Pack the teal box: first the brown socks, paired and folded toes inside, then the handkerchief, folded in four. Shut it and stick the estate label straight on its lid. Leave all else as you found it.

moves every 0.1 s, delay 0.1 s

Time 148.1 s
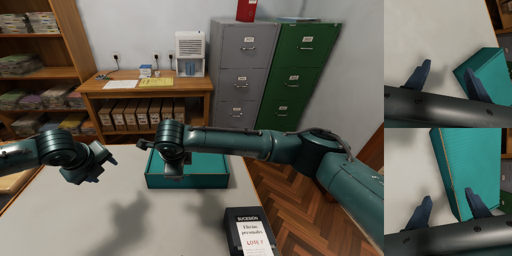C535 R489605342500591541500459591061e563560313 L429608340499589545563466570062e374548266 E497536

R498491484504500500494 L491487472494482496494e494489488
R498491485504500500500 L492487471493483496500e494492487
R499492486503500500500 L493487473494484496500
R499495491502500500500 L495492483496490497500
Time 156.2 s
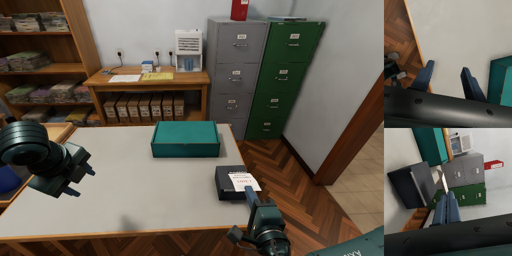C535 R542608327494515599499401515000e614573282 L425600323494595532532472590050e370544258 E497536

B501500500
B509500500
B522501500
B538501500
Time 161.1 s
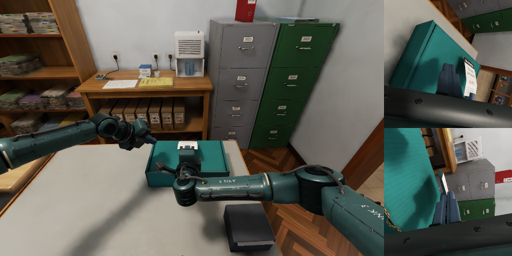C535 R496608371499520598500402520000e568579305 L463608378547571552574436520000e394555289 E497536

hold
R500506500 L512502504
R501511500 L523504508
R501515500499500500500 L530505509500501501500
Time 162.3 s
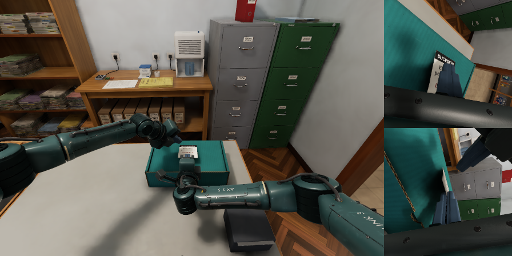C535 R496618369499524597500403524000e567583303 L488614385547572551575437519000e414560301 E497536

R500505498498500500500 L518513501
L512509500
hold
hold
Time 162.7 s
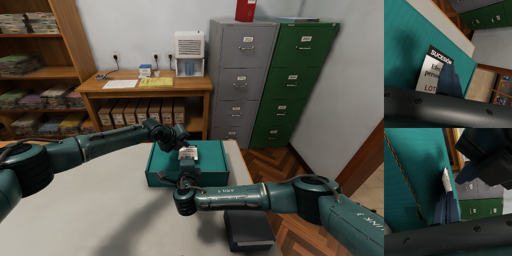C535 R497620368499526596500404526000e567583303 L495618385547572551575437519000e421561303 E497536

hold
hold
hold
L500502500
L500504500500499500500
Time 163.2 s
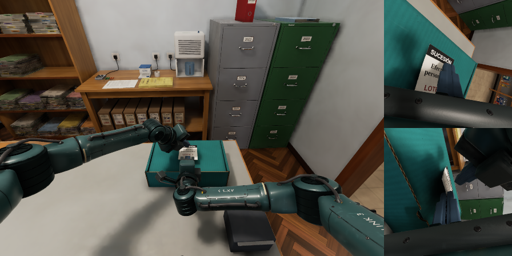C535 R497620368499526596500404526000e567583303 L495619386547572551575437519000e421562303 E497536

L500506500
L500506501
L500507501
L500506500
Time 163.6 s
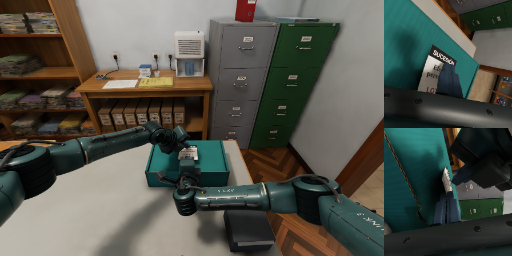C535 R497620368499526596500404526000e567583303 L495621386547572552575437520000e421562303 E497536

L500506499
L500506500
L500507500
L500506500
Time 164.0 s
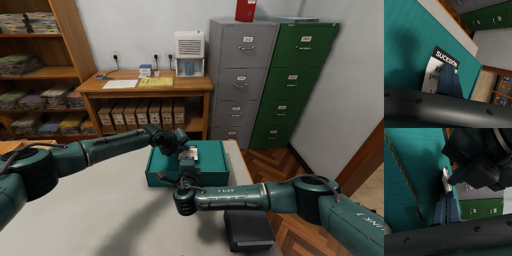C535 R497620368499526596500404526000e567583303 L495623386547572552575437520000e422564302 E497536

L500500500
hold
hold
hold
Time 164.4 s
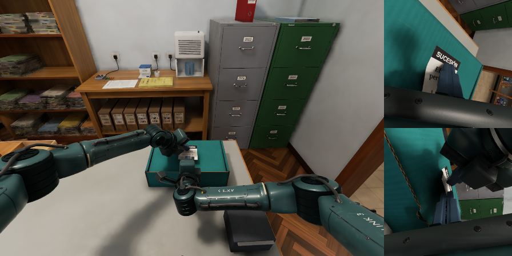C535 R497620368499526596500404526000e567583303 L495624386547572552575437520000e422564302 E497536

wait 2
L500502500
L500505500
L500505499
L500504499500500500500
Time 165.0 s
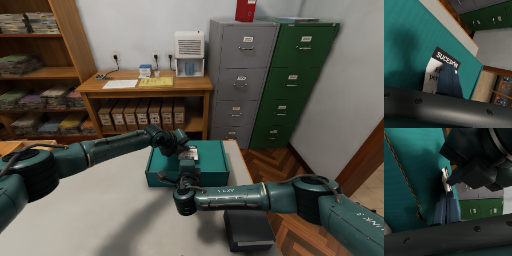C535 R497620369499526596500404526000e567583303 L495624386547571552575437520000e422565302 E497536

hold
hold
R500500499500500500512
R500500497
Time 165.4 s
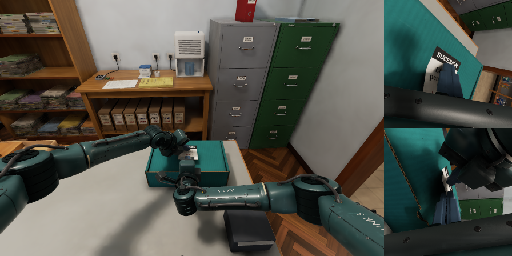C535 R497620368499526596500404526000e567583303 L495624386547571552574436519000e422565302 E497536

R500499487 L500505499
R500497476 L500506500
R500496471
R500495470499500500504
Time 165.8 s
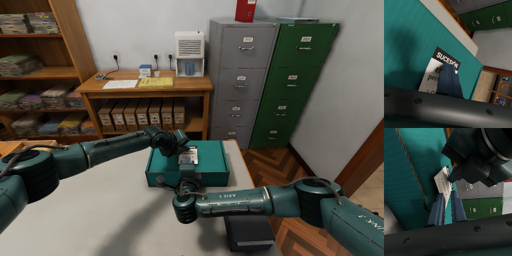C535 R497619362499526596500404526012e568584302 L495624386547571552574436519000e422565303 E497536

R501490466497500500500e506501498
R502484462495500500505e506499500 L500504500
R507482463493499499500e510497500 L499497501
R513483468491498498504e516495499 L496490505
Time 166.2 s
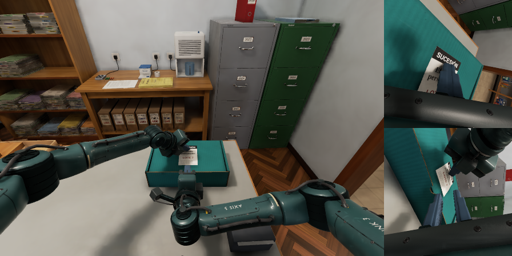C535 R497614347498531595500405531021e571585301 L495624386547571552574436519000e422565302 E497536

R525486478488497497500e528489499 L490491513
R534489486486496495504e538483497 L486498519
R542492492485495494500e547478494 L490509514
R544493495484494494504 L496513506
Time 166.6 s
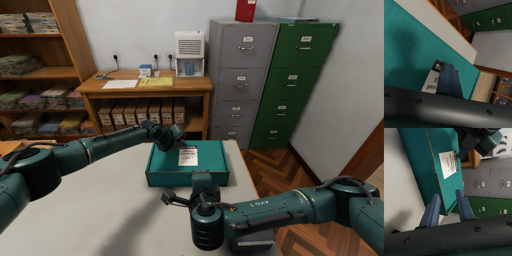C535 R508608338496547588492412547029e582581300 L491622391547572552575437520000e423564303 E497536

R545493495483494495500 L499512500
R545492495483495495504 L500506499
R545494495483495494500 L502498499
R545494495483494494505 L507490499
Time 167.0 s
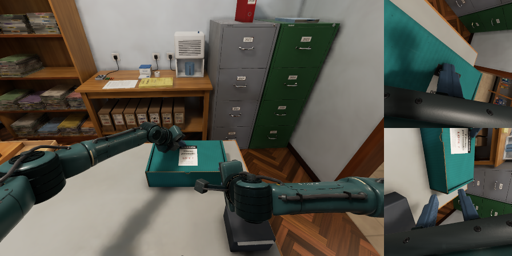C535 R527605336494567574482426565037e603570295 L490624392547571552574436519000e424566303 E497536

R546493494483494494500 L520491500
R546492493484494494504 L529498500
R546492493483494495500 L522509500
R545492493483494495504 L507514500
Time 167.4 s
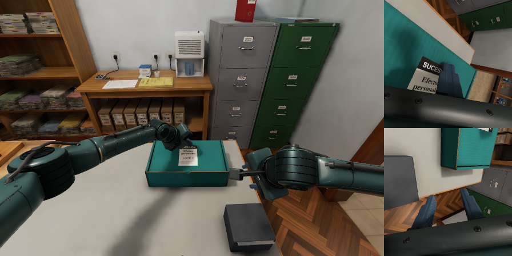C535 R548601333495585553468448579046e621555279 L499623392547572552575437520000e431565304 E497536

R545491492483494494500 L499511500
R542492493484494494500 L499506499
R527496496490496497500 L499498496
R510499499 L498491489
